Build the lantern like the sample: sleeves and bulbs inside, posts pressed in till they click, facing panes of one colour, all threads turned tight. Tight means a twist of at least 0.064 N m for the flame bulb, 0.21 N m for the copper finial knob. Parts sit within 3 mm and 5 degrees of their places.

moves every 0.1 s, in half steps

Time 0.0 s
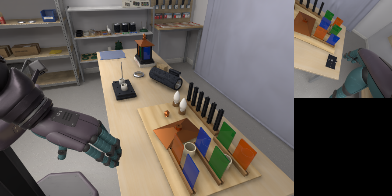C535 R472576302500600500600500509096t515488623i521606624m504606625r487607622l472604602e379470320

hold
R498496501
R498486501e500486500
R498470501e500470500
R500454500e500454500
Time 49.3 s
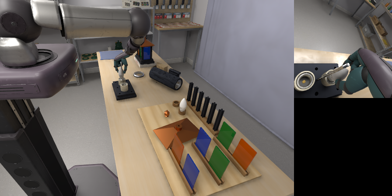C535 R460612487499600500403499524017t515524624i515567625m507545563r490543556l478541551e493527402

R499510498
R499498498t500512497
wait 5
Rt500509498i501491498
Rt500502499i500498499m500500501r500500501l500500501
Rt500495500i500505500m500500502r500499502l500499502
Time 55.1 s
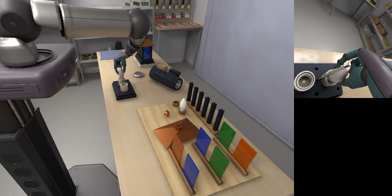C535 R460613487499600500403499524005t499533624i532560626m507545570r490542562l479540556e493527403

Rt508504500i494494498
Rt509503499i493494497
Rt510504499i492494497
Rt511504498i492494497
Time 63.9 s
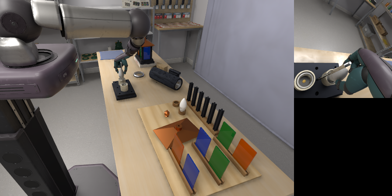C535 R460614487499600500403499524019t514523624i515569625m507545570r490542562l479540556e493528403

Rt497497500i504503500
Rt489500500i510499500
Rt484505500i515494500
Rt484509500i514492500
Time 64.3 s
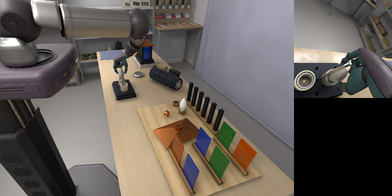C535 R460614487499600500403499524020t504522624i525569626m507545570r490542562l479540556e493528403

Rt492509500i508492500
Rt501510500i500491499
Rt507510499i495490498
R499500498t508509499i494490497
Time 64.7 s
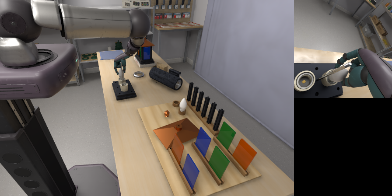C535 R460614487499600500403499524007t498532625i533562626m507545570r490542562l479540556e493528403

Rt508504500i494492498
Ri494493498
Rt509503499i493493497
Rt510503499i492493497
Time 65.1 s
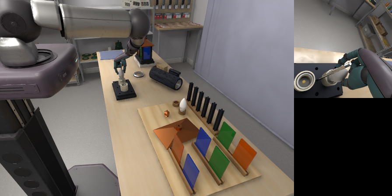C535 R460614487499600500403499524008t501531624i529563626m507545570r490542562l479540556e493528403

Rt511504499i491493497
Rt512505498i492493497
Rt512507498i493492497
Rt510508498i494491497
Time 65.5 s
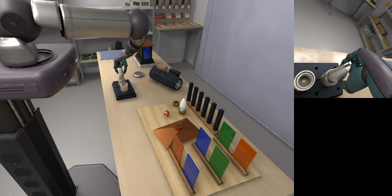C535 R460614487499600500403499524016t510526624i519568626m507545570r490542562l479540556e493528403

Rt508509498
Rt503497500i498501500
Rt501495500i500504500
Rt498495500i502503500
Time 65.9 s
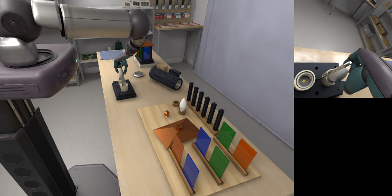C535 R460614487499600500403499524019t515523624i515569625m507545570r490542562l479540556e493528403

Rt492498500i508501500
Rt486503500i514496500
Rt484508500i516492500
Rt489509500i511491500
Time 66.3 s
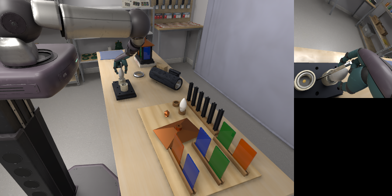C535 R460614487499600500403499524018t501523625i529568626m507545570r490542562l479540556e493528403

Rt497510499i503492499
Rt505510499i496490498
Rt508510499i493489497
Rt507504500i493492498
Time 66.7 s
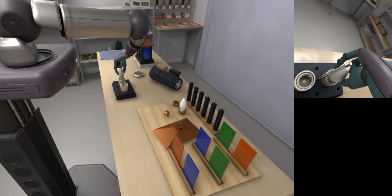C535 R460614487499600500403499524005t499533624i533561625m507545570r490542562l479540556e493528403

Rt507504500
Rt508503500i493493498
Rt509504499i493493497
Rt510504499i492494497
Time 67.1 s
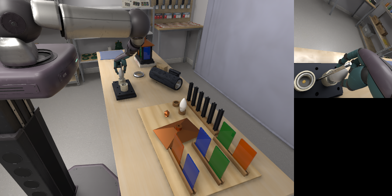C535 R460614487499600500403499524010t503529625i528564626m507545570r490542562l479540556e493528403

Rt511505498i492493497
Rt511506498i492492497
Rt510507498i494491497
Rt508508498i496491498
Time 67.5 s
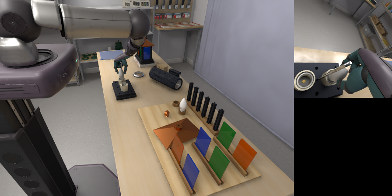C535 R460614487499600500403499524016t512525624i518567626m507545570r490542562l479540556e493528403

Rt503499500i497500500
Rt501496500i498503500
Rt500495500i500504500
Rt495497500i505502500
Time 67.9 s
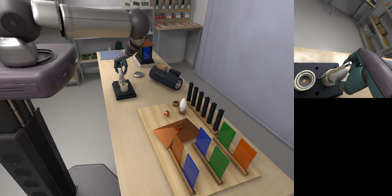C535 R460614487499600500403499524021t515522624i515570626m507545570r490542562l479540556e493528403

Rt488501500i512499500
R497500499t483506500i516494500
Rt485509499i513492499
Rt494509499i506492499
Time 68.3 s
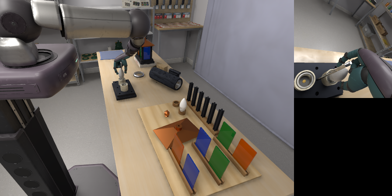C535 R460614487499600500403499524015t498525624i531566626m507545570r490542562l479540556e493528403

Rt502510500i498491499
Rt507510500i494490498
Rt509506500
Ri495493498
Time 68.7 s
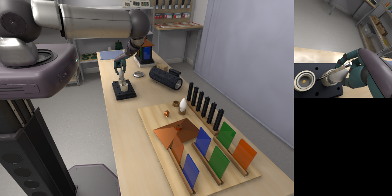C535 R460614487499600500403499524005t499533624i531561625m507545570r490542562l479540556e493528403

Rt508503500i494493498
Rt509504499i493494497
Rt510504499i492494497
Rt511505498i492494497
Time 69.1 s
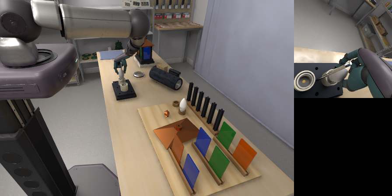C535 R460614487499600500403499524011t503529624i526564625m507545570r490542562l479540556e493528403

Rt512506498i493493497
Rt511507498i494492498
Rt509508498i495491498
Rt505499500i496500500
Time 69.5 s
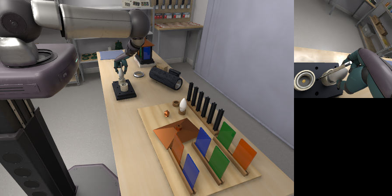C535 R460614487499600500403499524016t513525624i517567626m507545570r490542562l479540556e493528403

Rt502497500i498503500
Rt501495500i499505500
Rt498497500i503503500
Rt491499500i509500500
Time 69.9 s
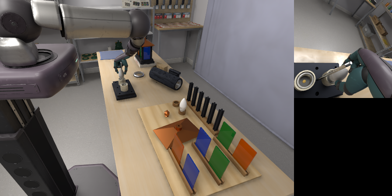C535 R460614487499600500403499524022t514521624i515571626m507545570r490542562l479540556e493528403

Rt485504500i515495500
Rt484508500i515492500
Rt490509499i509492499
Rt499510500i501492499
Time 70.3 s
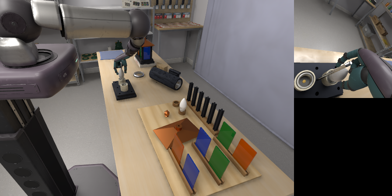C535 R460614487499600500403499524013t496527624i533564626m507545570r490542562l479540556e493528403

Rt506510499i496491498
Rt508510500i494490498
Rt508505500i494492498
Rt508504500i494493498
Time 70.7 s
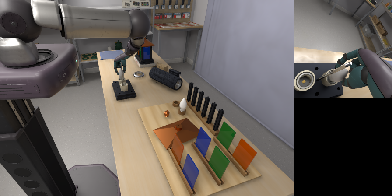C535 R460614487499600500403499524006t499532624i531561626m507545570r490542562l479540556e493528403

Rt509504499i493494497
Rt510504499i493494497
Rt511504498i492494497
Rt511505498i492493497
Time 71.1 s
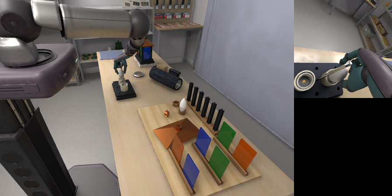C535 R460614487499600500403499524012t505528624i525565625m507545570r490542562l479540556e493528403

Rt511507498i493492497
R499498496t510508498i494491498
hold
Rt503498500i497501500
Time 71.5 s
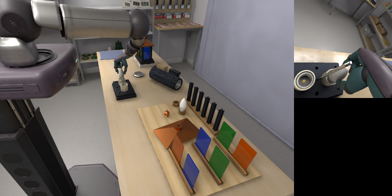C535 R460614487499600500403499524016t513525624i515567625m507545570r490542562l479540556e493528403

Rt501495500i499504500
Rt500495500i501504500
Rt495498500i507502500
Rt487502500i513498500
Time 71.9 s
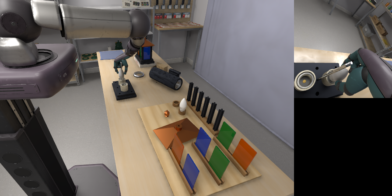C535 R460614487499600500403499524023t513520624i517571626m507545570r490542562l479540556e493528403

Rt483507500i516493500
Rt487509500i512491500
Rt495509500i504491499
Rt504510499i497491498
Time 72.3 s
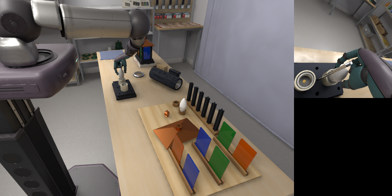C535 R460614487499600500403499524010t496528624i533563626m507545570r490542562l479540556e493528403

Rt508510499i494490497
Rt508506500i494491498
Rt508504500i494492498
Rt508503500i493493498
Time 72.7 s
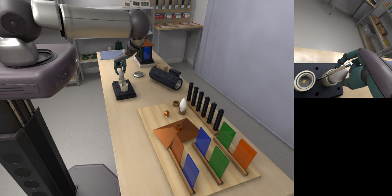C535 R460614487499600500403499524007t499532624i531562626m507545570r490542562l479540556e493528403

Rt510503499i493493497
Rt511504499i492493497
Rt512505499i492493497
Rt511506498i492492497
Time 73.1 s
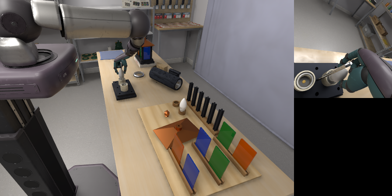C535 R460614487499600500403499524014t506527625i523566626m507545570r490542562l479540556e493528403

Rt510507498i493491497
Rt509508497
Rt504499500i497500500
Rt502496500i499503500
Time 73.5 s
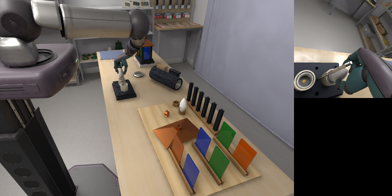C535 R460614487499600500403499524016t514525624i516567625m507545570r490542562l479540556e493528403

Rt501495500i500504500
Rt497497500i504502500
R497500499t489500500i510499500
Rt483505500i515495500
